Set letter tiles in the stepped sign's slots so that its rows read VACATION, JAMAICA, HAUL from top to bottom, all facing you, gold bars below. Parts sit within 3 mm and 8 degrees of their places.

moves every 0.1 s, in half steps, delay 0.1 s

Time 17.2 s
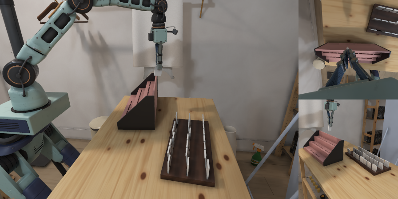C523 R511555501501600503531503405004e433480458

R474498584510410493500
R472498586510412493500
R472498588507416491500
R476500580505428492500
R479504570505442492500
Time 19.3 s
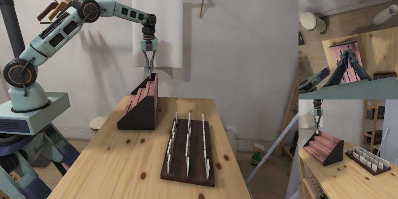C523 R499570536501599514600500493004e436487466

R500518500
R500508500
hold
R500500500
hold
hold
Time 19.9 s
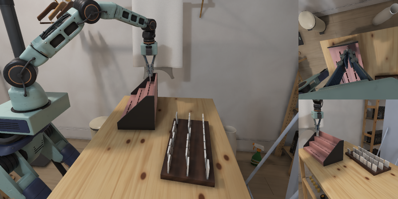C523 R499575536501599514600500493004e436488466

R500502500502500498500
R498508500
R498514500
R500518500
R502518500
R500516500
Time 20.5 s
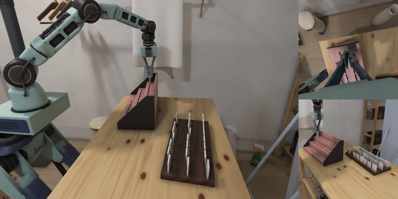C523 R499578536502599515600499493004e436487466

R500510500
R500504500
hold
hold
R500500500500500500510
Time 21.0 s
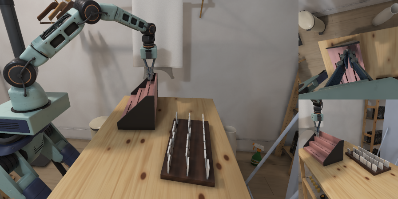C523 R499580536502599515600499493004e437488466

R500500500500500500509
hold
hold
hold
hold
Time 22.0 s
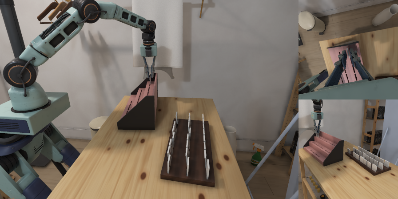C523 R499575536502599515600499493015e436487466

R502468466498520502500
R506482441496532504500
R510488417496542506500
R509490403497548508500
R511492397497554508500
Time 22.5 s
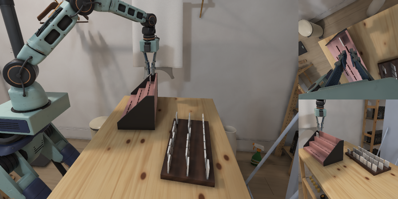C523 R501569521502599512594502466015e432480460

R511496395497562508500
R511496395495566508500
R513496395492568507500
R512498393492570507500
R511500395494572506500
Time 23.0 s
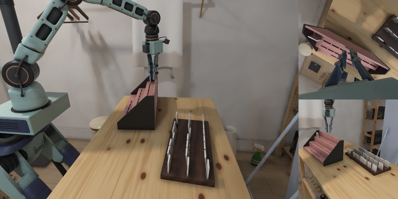C523 R505567492502600507557505418015e427473450

R511502395494574504500
R511502395492574505500
R510502393492576505500
R513504395492576503516
R513506395492576501500
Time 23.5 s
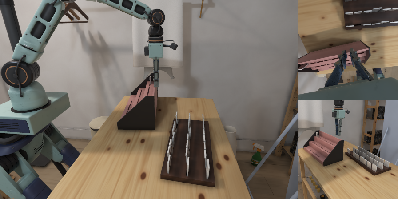C523 R508568462500600501489501401015e426470445

R511510395492576499500
R512512393492576499500
R511514397494574498500
R511516397492572497500
R513518397492568495500
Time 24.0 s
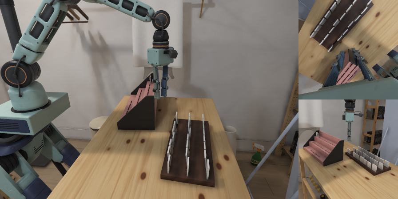C523 R511571433499600495426496433031e428472441

R513522397494566494500
R511528397494564494500
R511534399494560494500
R511540403494554494500
R511548407494548494500
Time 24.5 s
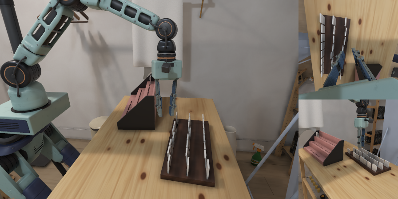C523 R515578405499599489401498488031e435477436

R510552419494540494500
R508554437496530496500
R505552456496522496500
R502548474498516496500
R501536488498510496500
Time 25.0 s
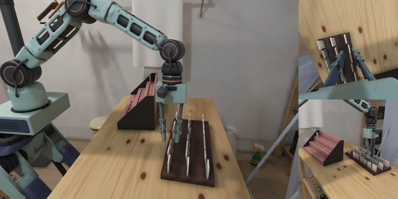C523 R517592387498599486402501519031e444487430

R500524496
R500514502500500500500
hold
hold
hold
hold
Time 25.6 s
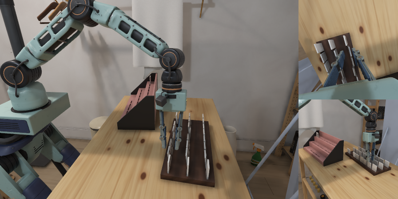C523 R517597387499599485402502522031e446490430

hold
R502510500
R502520498
R500528498
R500528500
R500522502
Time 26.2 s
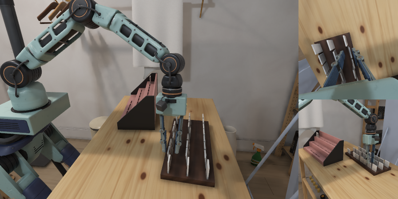C523 R517602386499599485402502522031e447492430

R500514500500498498469
hold
R500502500500500500500
hold
hold
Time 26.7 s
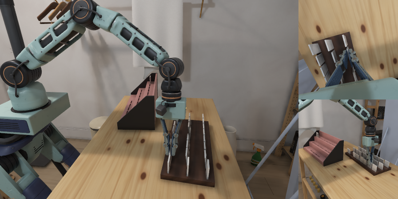C523 R517604386499599485402502521005e448493430

R500500500
hold
R500498500
R500494500
R500484500
R500474500
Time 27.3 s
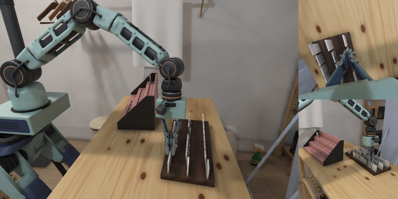C523 R517604386499599485402502521004e448493430

R500454502500498500500
R498434504500494500500
R497412516502488502500
R494404532502482504500
R494406553502472506500
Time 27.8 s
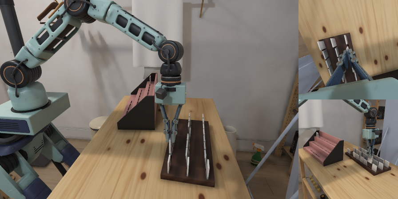C523 R517589388500599486401502517004e443486431

R491416571502464506500
R490430583504454506500
R488442591507446508500
R487452597507440508500
R487458603507432508500
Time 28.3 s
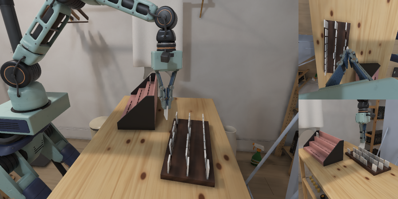C523 R514567408500599489402498479004e432474436

R487466603507428508500
R488472607509422507500
R486478609508418505500
R486480607508418503500
R488484609510416501500
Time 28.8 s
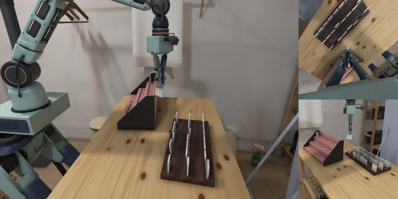C523 R510558437500600495440496420004e424469440

R488488609510414501500
R486492609508414499500
R488496609508414497500
R488498611508414497500
R488500609508416497500
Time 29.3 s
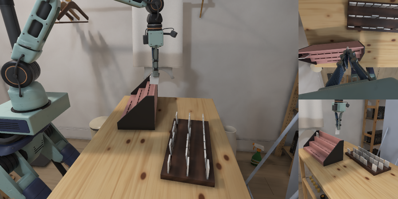C523 R506555467501600502519502402004e422468444

R486504611508418495500
R486506611508420493500
R488510609508424493500
R488514609507428491500
R488522609507434491500
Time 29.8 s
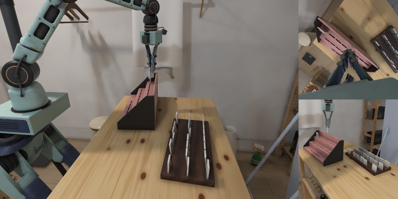C523 R502556498500600509582505443004e426471449

R487530603507442491500
R490542585506454494500
R492550563504466496500
R496552534504480498500
R499550512502490498500
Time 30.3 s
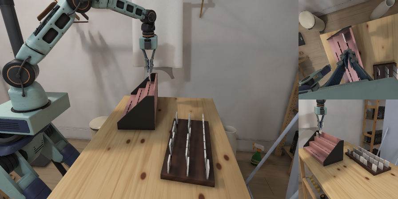C523 R499566522501599514599501490004e432479458

R500536500
R500522500
hold
hold
R500500498
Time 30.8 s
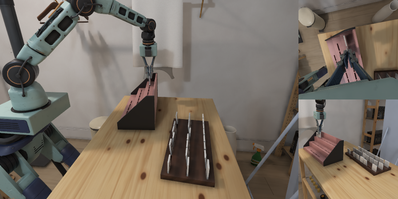C523 R499575524501599515600500494004e434481458

hold
hold
hold
R500504500
R500508498500502500500
R500514498
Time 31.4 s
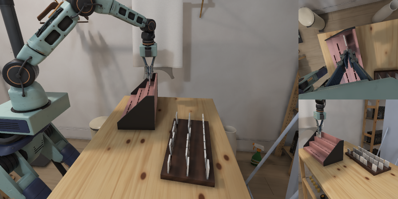C523 R499575524501599515600500494004e434481458

R500518500
R500520500
R500518500
R500510500
hold
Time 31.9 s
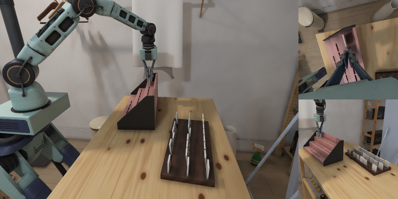C523 R499580524501599514600500493004e435482459

hold
R500502500502500500510
R500502500502500500509
hold
hold
hold
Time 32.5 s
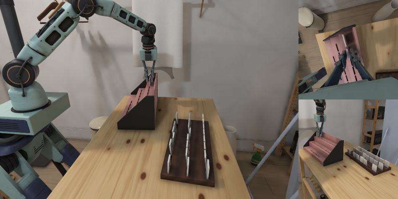C523 R499580524501599515600500493015e435482458

hold
R500492500
R500482500
R500470500
R500456498498502500500
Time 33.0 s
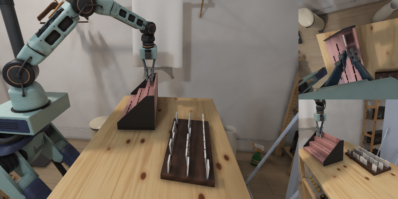C523 R499577524501599515600500493015e434481458

R501456484498510502500
R503466460498522504500
R507478431496534506500
R510484409496546506500
R509490395496554506500
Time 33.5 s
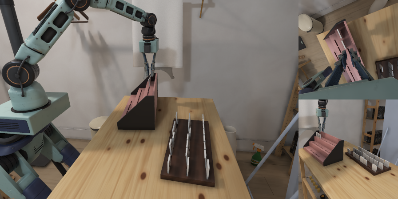C523 R500568513501599513596503473015e431477455

R510494389495560508500
R510496389495566508500
R510500389495570508500e483484483
R510500389492572507500
R510500391492576507500
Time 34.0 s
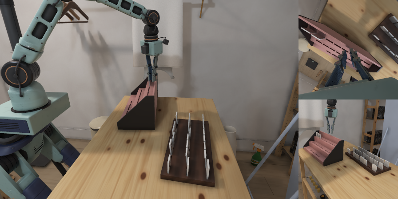C523 R503567482501600508562506422015e425470446

R510502389492578507500
R512504387492578505500
R512506389492580503516
R510508389492580503500
R510510389490580501500
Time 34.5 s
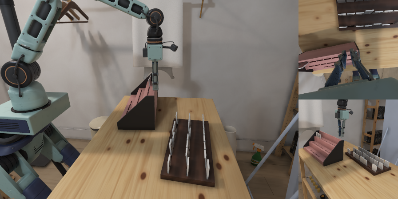C523 R506568452500600502491502400020e423468442

R512512389490580499500
R512514393492578499500
R512516391492578499500
R510520391492576497500
R510524391492572495500
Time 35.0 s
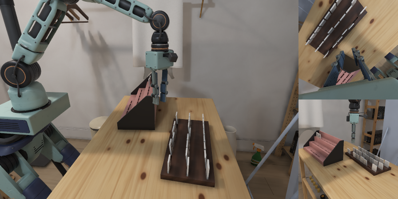C523 R510572421499600494425495434031e428471438

R510526391492570495500
R510530391494566494500
R511538395493562492500
R511544399493556492500
R510548409494548494500
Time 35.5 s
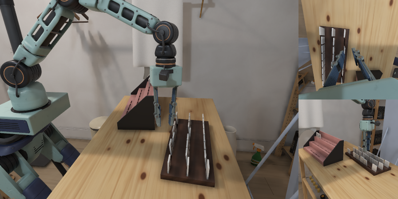C523 R513580391499599489400498491031e437479432

R509550423494536494500
R506552441496526494500
R504548466498520496500
R503538482498512498500
R502528494498504498500
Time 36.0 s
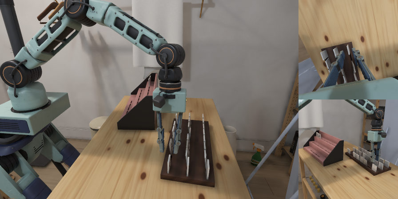C523 R515594375498599486402501520031e445489425

R498516500
hold
R500500500500500500500
hold
R500500500
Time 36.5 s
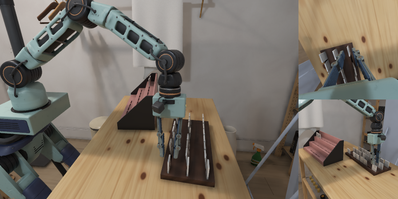C523 R515596375499599485402502521031e446491425

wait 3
R500510500
R500522500
R500530500
R502530500
R500526500
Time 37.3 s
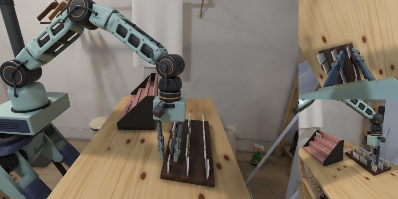C523 R515600375499599485402502521031e448492425

R500516500500500500469
R500506502
hold
hold
hold
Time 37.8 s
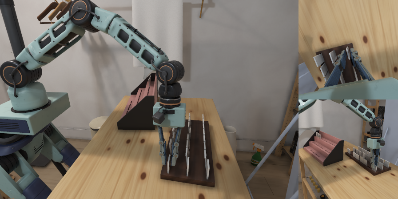C523 R515604375499599485402502521012e449494425

hold
hold
R500498500
R500494500
R500486500
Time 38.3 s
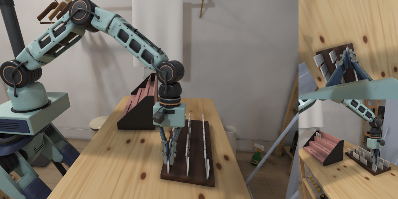C523 R515604375499599485402502521004e449494425

R500476500
R498458502500496502500
R497440510500490502500
R496424528502482502500
R493418549504474504500
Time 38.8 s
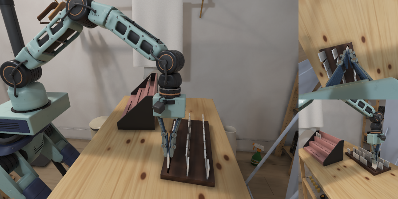C523 R515595376499599485402502518004e446489426

R493422567504466506500
R492428579505458508500
R490438585505450508500
R490446591507444508500
R491452595506438506500
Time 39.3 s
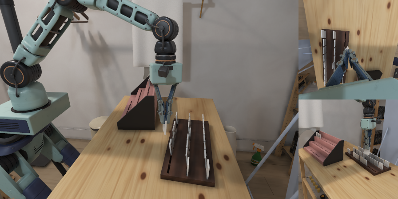C523 R512575394499599489402497482004e435477432

R489458597506432506500
R487464601508428505500
R489468603508426505500
R489472603508422505500
R489476603508420503500
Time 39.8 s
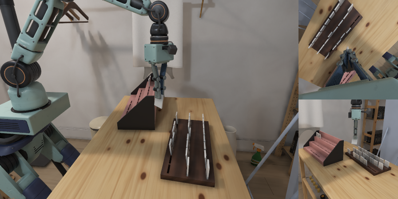C523 R509563422500600494433496426004e425469437

R489482603508418501500
R487484605508418501500
R488488607508418501500
R490490607510416499500
R489494605510418497500
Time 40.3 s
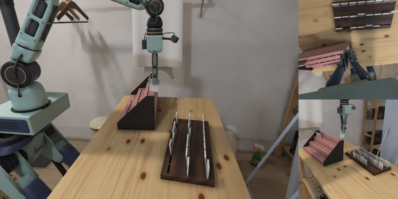C523 R505558451500600501505501400004e421467440

R489496605508420495500
R488500607508420493500
R488504607508422493500
R489510605508428493500
R489514605508432493500
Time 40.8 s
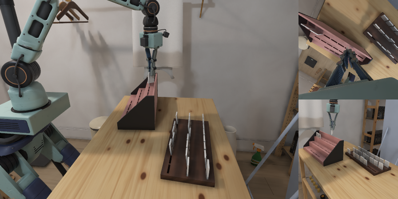C523 R502558480500600508573505432004e421467444

R489520603508438493500
R489528599508444493500
R492538585506454494500
R495544565504466494500
R495546538504478496500
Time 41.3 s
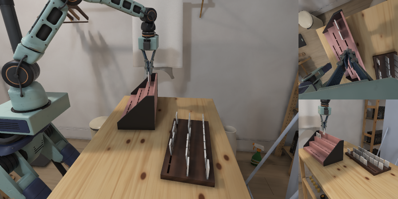C523 R499565507500599513598503482004e427473450

R497542516502488498500
R500532504
R500520500
hold
hold
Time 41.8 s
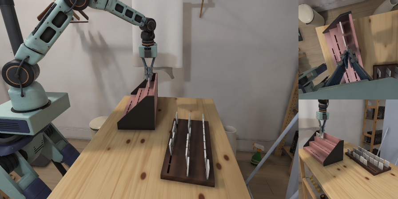C523 R498574512500599514600501493004e431476452

hold
R500500500500498500500
hold
hold
R500504498500500498500
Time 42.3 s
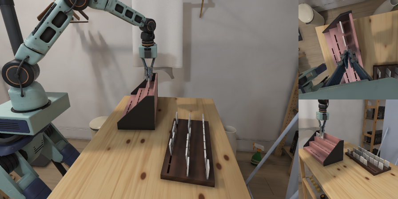C523 R498575512500599514600501494004e431476452

R500510498502500498500
R500516500e496498504
R500518500
R500520500
R500516500
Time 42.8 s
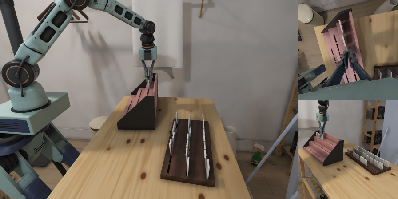C523 R498578512501599515600500494004e430476453

R500510500
hold
hold
R500502500500500500510
R500502500500500500509
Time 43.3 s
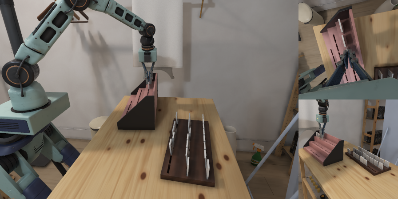C523 R498580512501599515600500494004e431477453

hold
hold
hold
hold
R500492500
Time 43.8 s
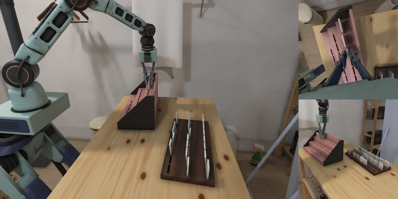C523 R498580512501599515600500494015e431477453

R500482500
R500468500500502500500
R500456498
R503454486498512502500
R507462463498526504500
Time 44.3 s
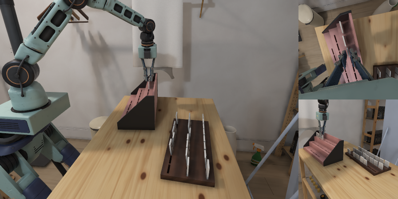C523 R498573512501599515600500493015e429475453

R512474437496542506500
R514484411495558508500
R517490397495574510500
R518494392495582510500
R520498392493588509500
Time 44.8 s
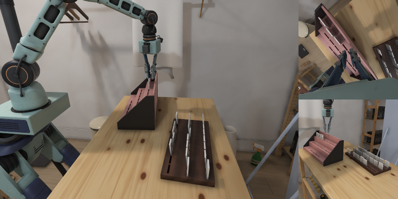C523 R501566493501599511586505449015e425470448

R519500396491590509500
R517502401490590507500
R517506405492590505500
R517508407492590505516
R517510405490590503500
